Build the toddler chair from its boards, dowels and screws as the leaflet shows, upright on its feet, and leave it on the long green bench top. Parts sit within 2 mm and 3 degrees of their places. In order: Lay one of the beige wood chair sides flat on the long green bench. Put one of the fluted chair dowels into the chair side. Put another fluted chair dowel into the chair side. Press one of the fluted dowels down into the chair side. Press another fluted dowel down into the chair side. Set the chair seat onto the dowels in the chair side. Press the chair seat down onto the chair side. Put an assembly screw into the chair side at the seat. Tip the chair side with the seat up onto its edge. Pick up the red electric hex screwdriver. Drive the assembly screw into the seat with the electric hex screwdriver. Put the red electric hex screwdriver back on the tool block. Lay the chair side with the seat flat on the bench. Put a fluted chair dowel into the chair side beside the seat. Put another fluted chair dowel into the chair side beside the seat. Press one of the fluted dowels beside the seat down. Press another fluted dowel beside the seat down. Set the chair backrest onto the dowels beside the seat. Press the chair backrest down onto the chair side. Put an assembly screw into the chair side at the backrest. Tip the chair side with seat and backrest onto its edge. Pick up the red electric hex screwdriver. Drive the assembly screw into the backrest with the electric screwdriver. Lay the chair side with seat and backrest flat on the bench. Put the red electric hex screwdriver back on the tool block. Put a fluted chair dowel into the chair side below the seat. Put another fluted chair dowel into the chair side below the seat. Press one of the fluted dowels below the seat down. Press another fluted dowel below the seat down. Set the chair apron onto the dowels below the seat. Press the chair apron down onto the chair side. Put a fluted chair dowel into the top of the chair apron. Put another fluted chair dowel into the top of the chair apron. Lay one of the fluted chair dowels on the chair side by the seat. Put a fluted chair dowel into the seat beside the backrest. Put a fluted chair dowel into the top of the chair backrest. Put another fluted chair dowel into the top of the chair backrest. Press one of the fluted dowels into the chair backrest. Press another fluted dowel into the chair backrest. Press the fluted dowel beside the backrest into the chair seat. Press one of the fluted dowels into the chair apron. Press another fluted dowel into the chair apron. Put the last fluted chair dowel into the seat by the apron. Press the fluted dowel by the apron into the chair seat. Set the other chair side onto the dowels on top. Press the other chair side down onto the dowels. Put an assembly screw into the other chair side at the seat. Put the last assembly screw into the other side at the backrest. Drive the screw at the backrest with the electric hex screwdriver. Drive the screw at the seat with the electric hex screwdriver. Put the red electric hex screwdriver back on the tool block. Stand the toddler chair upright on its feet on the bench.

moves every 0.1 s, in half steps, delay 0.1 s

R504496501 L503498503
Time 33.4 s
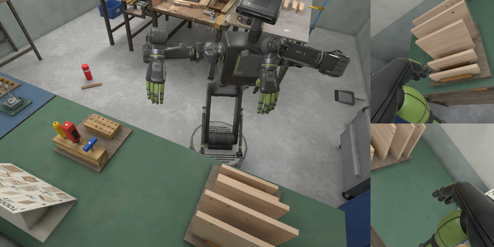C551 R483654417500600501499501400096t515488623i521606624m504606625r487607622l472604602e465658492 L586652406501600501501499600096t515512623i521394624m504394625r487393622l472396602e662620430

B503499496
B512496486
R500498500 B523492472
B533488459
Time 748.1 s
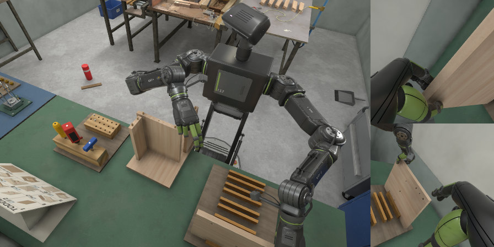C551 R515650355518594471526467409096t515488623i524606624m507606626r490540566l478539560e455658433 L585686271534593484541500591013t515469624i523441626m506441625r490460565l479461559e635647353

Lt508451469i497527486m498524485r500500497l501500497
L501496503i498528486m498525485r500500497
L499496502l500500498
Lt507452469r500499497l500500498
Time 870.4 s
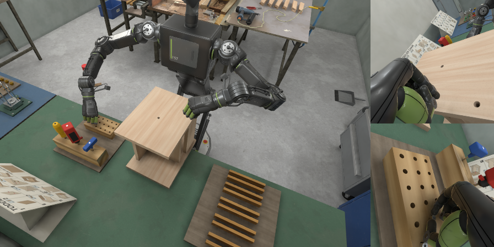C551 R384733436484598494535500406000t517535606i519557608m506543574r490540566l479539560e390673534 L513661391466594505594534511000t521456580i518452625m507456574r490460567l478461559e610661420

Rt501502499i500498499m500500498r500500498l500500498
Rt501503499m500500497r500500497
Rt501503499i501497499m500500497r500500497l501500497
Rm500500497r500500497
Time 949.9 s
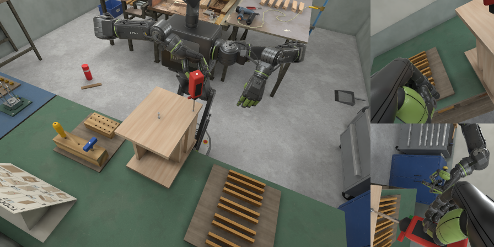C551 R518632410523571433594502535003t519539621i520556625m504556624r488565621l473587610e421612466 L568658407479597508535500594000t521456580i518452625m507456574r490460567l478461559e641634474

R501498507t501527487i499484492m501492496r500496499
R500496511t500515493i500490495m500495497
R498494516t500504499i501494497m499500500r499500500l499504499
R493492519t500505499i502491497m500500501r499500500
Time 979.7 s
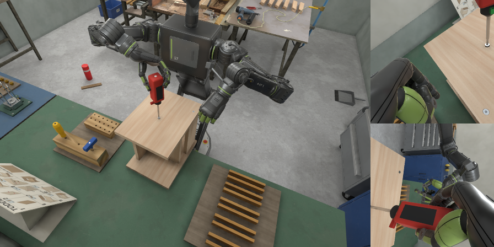C551 R480626393525575439592500538038t523521625i520573625m503576627r486569621l472581610e414621468 L526659385483598513560500580000t521456580i518452625m507456574r490460567l478461559e613648419

R497500501
R497498501
R497496503
R497496507496508499500
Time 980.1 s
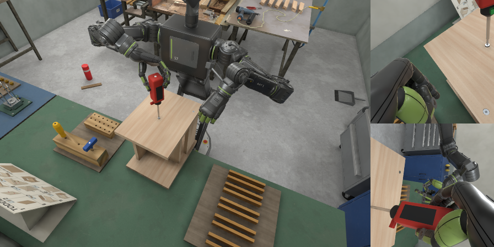C551 R480626393525575439592500538038t523521625i521573625m503576627r486569621l472581610e414621468 L526659385483598513560500580000t521456580i518452625m507456574r490460567l478461559e613648419

R496496511494508498500
R493496512494506498500
R495496513494506498500
R496496511494508498500t506536486i499482496m500487497
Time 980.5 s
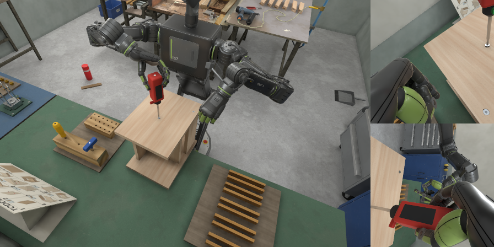C551 R480626395526572436592500538038t524521624i521573625m503576627r486569621l472581610e412622469 L526659385483598513560500580000t521456580i518452625m507456574r490460567l478461559e613648419

Rt502513497i499494499m500496499r500499500
R498496506t500499500i500501500m500501500r500501500l500501500
Rt502498499i500503500m500503500r500504500l500503500
Rt506499499i498501500m500506500r500507500
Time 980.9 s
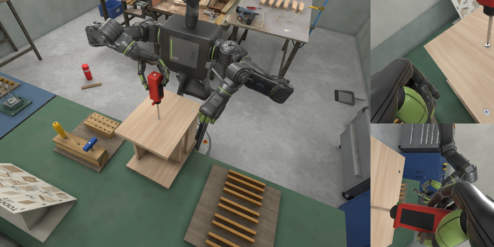C551 R479626395526571435593500537045t520517625i522577625m503577627r486569621l472582610e410623471 L526659385483598513560500580000t521456580i518452625m507456574r490460567l478461559e613648420

Rt498485499i499515500m501514499r500514501l499512498
R499500504t495487500i500512500m501509499r501515501l501510498
Rt494492500i500506500l501504499
Rt495499500m500499499
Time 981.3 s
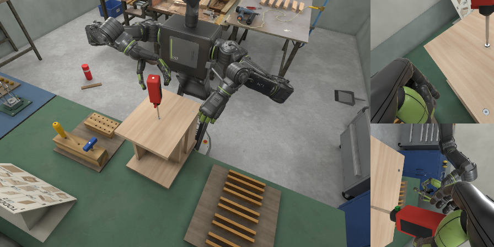C551 R479625395524571434594500535067t520506624i521588625m504588626r487585622l472593608e410622471 L526659385483598513560500580000t521456580i518452625m507456574r490460567l478461559e613648419

Rt497501500l500496501
hold
Rt499501500
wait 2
R499500502501506498500e498492506
R499500502501514496500
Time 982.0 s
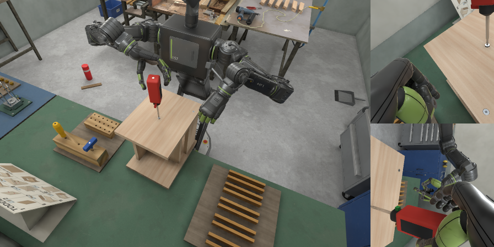C551 R479626395524571434594500534066t515506624i521587625m504587625r487587622l472589609e409622471 L526659385483598513560500580000t521456580i518452625m507456574r490460567l478461559e613648419

R499500504501518496500
R499500504501520498500
R499500502501520498500
R500500500501518496500
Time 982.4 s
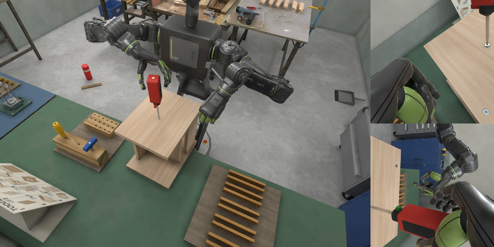C551 R479626395516572432598498521066t515506624i521587625m504587625r487587622l472589609e408620474 L526659385483598513560500580000t521456580i518452625m507456574r490460567l478461559e613648419

R500500500503518497500
R499502502503518497500
R499502502501518496500
R499500502501516498500
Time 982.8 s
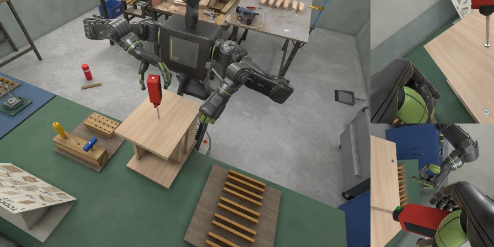C551 R479627394508573432600495507066t515506624i521587625m504587625r487587622l472589609e407618476 L526659385483598513560500580000t521456580i518452625m507456574r490460567l478461559e613648419

R499498504501510498500
R499498504
hold
Rt500506500i500495500m500495500r500495500l500494500
hold
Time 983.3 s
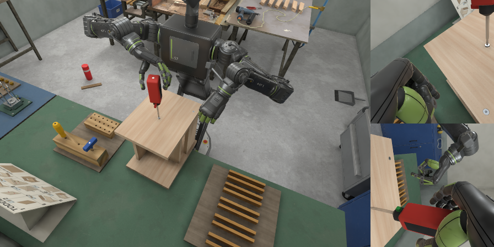C551 R478627394505574432600494500066t515506624i521587625m504587625r487587622l472589609e406616477 L526659385483598513560500580000t521456580i518452625m507456574r490460567l478461559e613648419

Rt500506500i500495500m500495500r500495500l500495500
Rt500505500i500495500m500495500r500495500l500495500
Rt500504500i500495500m500495500r500495500l500494500
Rt500504500i500495500m500495500r500495500l500495500
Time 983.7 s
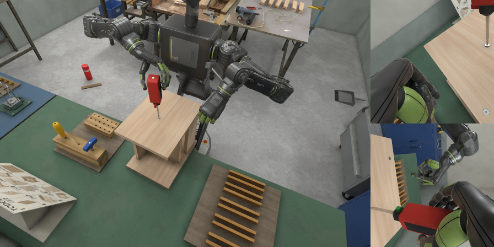C551 R479627394505574432600494501052t515513624i521581625m504581625r487581622l472581609e406616477 L526659385483598513560500580000t521456580i518452625m507456574r490460567l478461559e613648419

Rt500504500i500495500m500495500r500495500l500494500
Rt500504500i500495500m500495500r500495500l500494500
Rt500504500i500501500m500495500r500495500l500495500
Rt499504500m500501500r500495500l500495500
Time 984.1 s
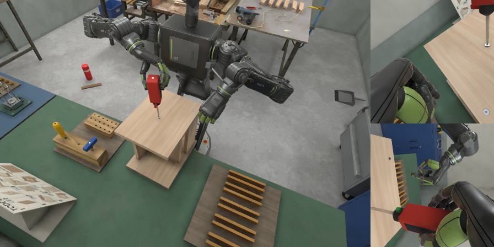C551 R479627394505574432600494501042t516518624i521575625m504575625r488574622l472573609e406616477 L526659385483598513560500580000t521456580i518452625m507456574r490460567l478461559e613648419

Rt499500500i500499500m500499500r500496500l500499500
Rt500506499i500494499m500497499r500498499
Rt501513498i500491499m500496499r500497499l501499500
Rt501517497i500491499m500495499r500496499
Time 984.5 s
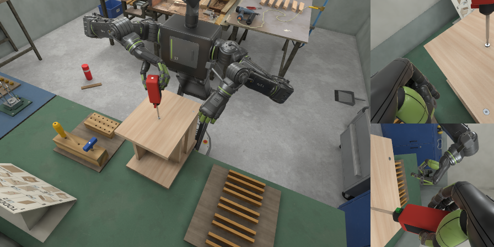C551 R479627394505574432600494501040t515519624i521574625m504573625r487571622l472571609e406616477 L526659385483598513560500580000t521456580i518452625m507456574r490460567l478461559e613648419

Rr500497499
Rt501517497i500490499m501494499
Rt501517496r501497499
Ri500491498
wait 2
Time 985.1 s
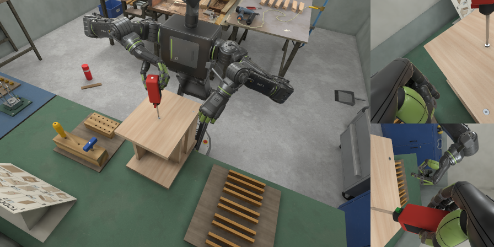C551 R479627394505574432600494501037t516521624i521573625m504572625r488571622l472571609e406616477 L526659385483598513560500580000t521456580i518452625m507456574r490460567l478461559e613648419

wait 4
R502500505497500503500t502530491i500484496m500491497r500496499l500498500
R505500509496500505500t504546480i499474492m500486495r500494499l500497500
R507498509496500505500t505551474i499471490m500484494r500493498l500496500
R507498509496500505500t506552474i499470490m500483495r501493498
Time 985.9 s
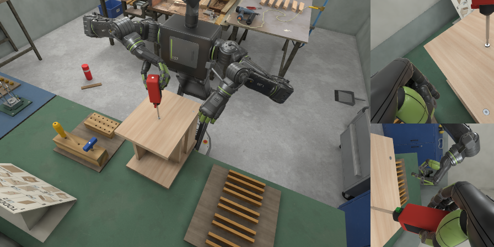C551 R479628395503573431600496501036t516521624i521572625m504572625r487571621l472570609e407616477 L526659385483598513560500580000t521456580i518452625m507456574r490460567l478461559e613648419

R509498510496500505500l501496499
R507498509t507552473m501484495l501495499
R504500506499502502500i500472490e503490503
R500504504
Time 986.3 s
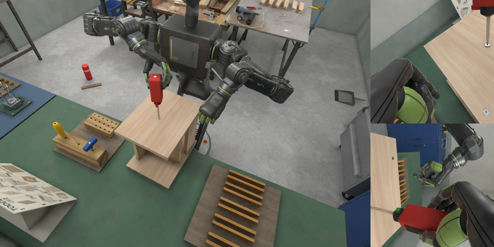C551 R481628396501571430600500501035t515521625i520571625m504571625r488570621l472569609e407614478 L526659385483598513560500580000t521456580i518452625m507456574r490460567l478461559e613648419

R500508504
R499512502
R497516501
R496516500t510554472i497475491m500486495r500494499l500496500
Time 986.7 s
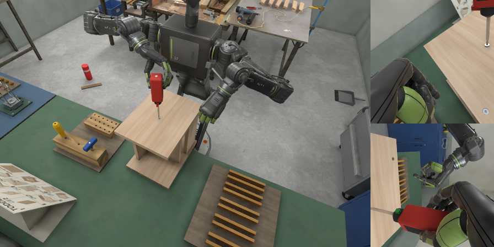C551 R481628396501570429600500501035t513519625i523569625m505570625r488571621l472570609e407613478 L526659385483598513560500580000t521456580i518452625m507456574r490460567l478461559e613648419

R493516501i497478493m500487497r500495500
hold
Rt515556472m500488497
R494514500
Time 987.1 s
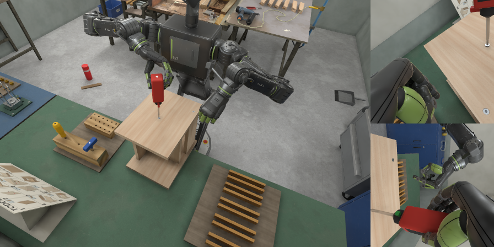C551 R482629396503570428600499504035t509518624i520568624m504570624r488571621l472571609e406615478 L526659385483598513560500580000t521456580i518452625m507456574r490460567l478461559e612648419

hold
Rt516556471r500493499l500495500
R494514500
hold
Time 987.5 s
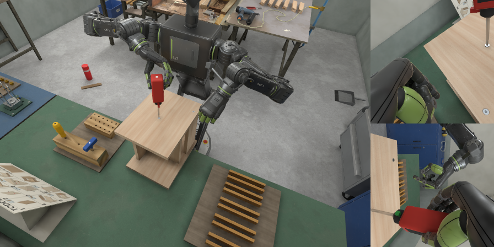C551 R482629396503570428600499504035t509519624i520568624m504570624r488571621l472571609e406615478 L526659385483598513560500580000t521456580i518452625m507456574r490460567l478461559e612648419

Rt517556471l499495500
hold
R494514500
Rt518556470l499494499
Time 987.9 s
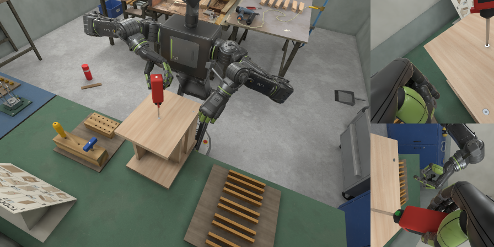C551 R482629396503570428600500504035t510518624i520568624m504570624r487571621l471571610e406615478 L526659385483598513560500580000t521456580i518452625m507456574r490460567l478461559e612648419

R496514500
hold
hold
Rt519557469i499479493
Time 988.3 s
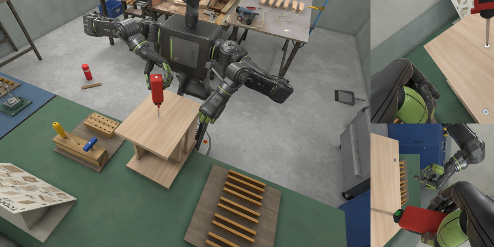C551 R481629396503570428600500504035t510518625i520567624m504569624r488571621l471570609e406615478 L526659385483598513560500580000t521456580i518452625m507456574r490460567l478461559e612648419

R494508498
R494504498
R496498499
R496494500
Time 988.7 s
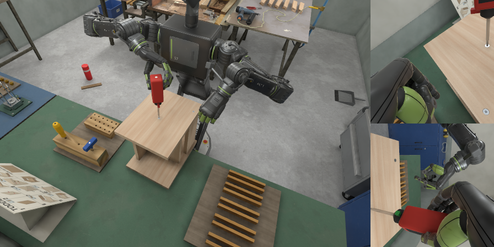C551 R481629396503570429600500505035t511518625i520567624m504569624r488571621l471570609e407615477 L526659385483598513560500580000t521456580i518452625m507456574r490460567l478461559e612648419

hold
hold
Rt519557469m499489498r499494499l498495500
hold
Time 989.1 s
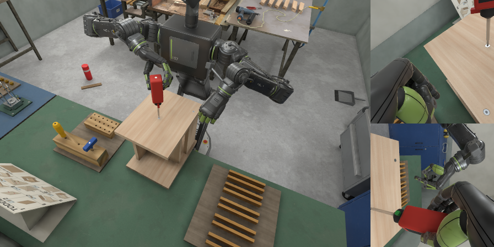C551 R481629396503571430600501505035t511518625i520567624m504569624r488571621l472570609e407615477 L526659385483598513560500580000t521456580i518452625m507456574r490460567l478461559e613648419

hold
Rl498497500
R499494502500508500500t518554474i500482495m500491499r500495499
R499492504500502500500t517551477i500484496m500492499
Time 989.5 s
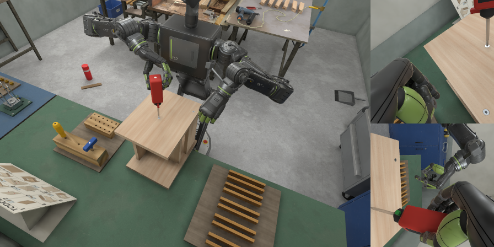C551 R481629396503571429600501505036t513518625i520568624m503569624r486571622l471570609e407615477 L526659385483598513560500580000t521456580i518452625m507456574r490460567l478461559e613648419

R497490503499500497500t517548479i500485496m500492499
R497488503499500497500t516547480m500492499r500495499
R499482504t516545481i499485496m500493499l499497500
R500480504t514544482r500496499
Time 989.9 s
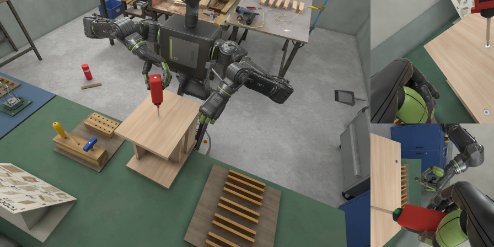C551 R481628396507571430599501511036t516518625i522569625m504570625r487571622l471570610e407617477 L526659385483598513560500580000t521456580i518452625m507456574r490460567l478461559e613648419

R500470504t514543482i498485496
R501460507t512542483
R501458509t499541485i499482494m501489496r501495499l501497499
Rt495540485
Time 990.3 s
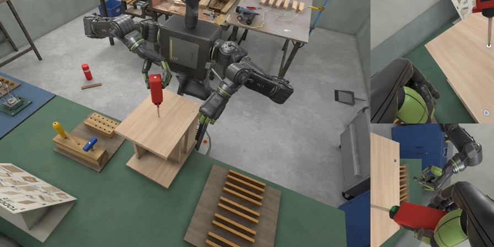C551 R481626395506571430599502510036t527520624i521571626m504571626r486571622l471570610e408616476 L526659384483598513560500580000t521456580i518452625m507456574r490460567l478461559e613648420

R500486511t492536487i499478494r501495499
hold
hold
hold
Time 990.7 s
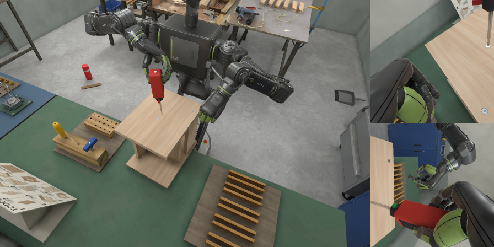C551 R481622396505571429600500508035t528522624i520572626m504571626r487570621l472568609e408614477 L526659385483598513560500580000t521456580i518452625m507456574r490460567l478461559e613648420

hold
R500498504
R500498504
hold
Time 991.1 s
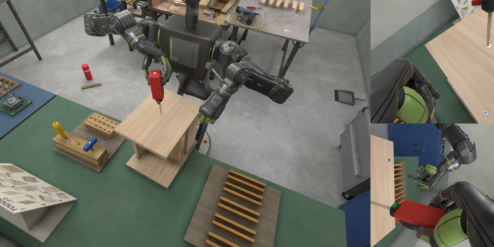C551 R481622395505571429600500507035t528522624i520572626m504571626r487570621l472568609e408614476 L526659385483598513560500580000t521456580i518452625m507456574r490460567l478461559e613648419

hold
R493472501500504500500e507482503
R487450501500510500500e512468507
R473456502500520500500e504468517
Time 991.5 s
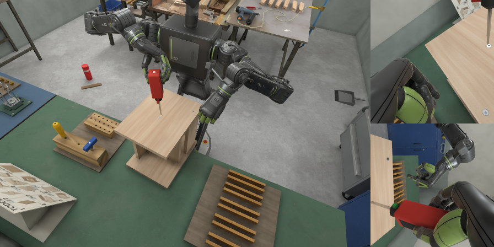C551 R480619395503571429600500505035t528522624i520572626m504571626r487570621l472568609e409613477 L526659385483598513560500580000t521456580i518452625m507456574r490460567l478461559e613648419

R459480501502530501500m500489496l499499500e495474524
R451492500500536500500e491476529
R451496498500536500500e493476527
R450496495499536502500
